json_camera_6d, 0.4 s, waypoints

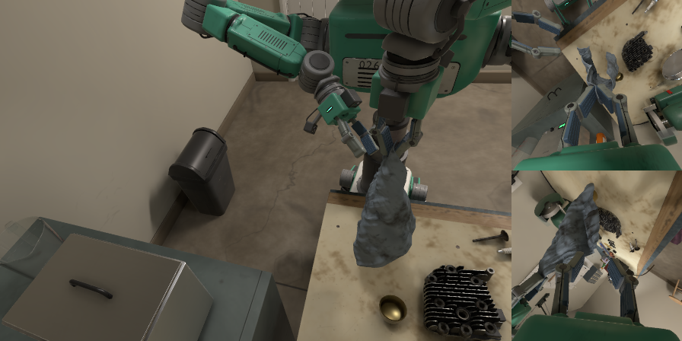R 232 -44 638, 43 85 -30, 75 -14 65, 40. L 216 -35 476, 18 68 71, 77 35 -53, 3. Base. Camera 1529, -19 -67 -71
{"right": {"position": [0.232, -0.044, 0.638], "rotation": [-0.509, 0.506, 0.696, 0.746, -0.144, 0.650], "gripper": 0.040}, "left": {"position": [0.216, -0.035, 0.476], "rotation": [0.611, -0.646, 0.457, 0.770, 0.353, -0.531], "gripper": 0.003}, "base": [0.000, 0.000, 0.000]}

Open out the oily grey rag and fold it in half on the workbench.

{"right": {"position": [0.232, -0.043, 0.638], "rotation": [-0.509, 0.506, 0.696, 0.746, -0.144, 0.650], "gripper": 0.040}, "left": {"position": [0.216, -0.035, 0.476], "rotation": [0.612, -0.646, 0.456, 0.770, 0.353, -0.532], "gripper": 0.000}, "base": [0.000, 0.000, 0.000]}
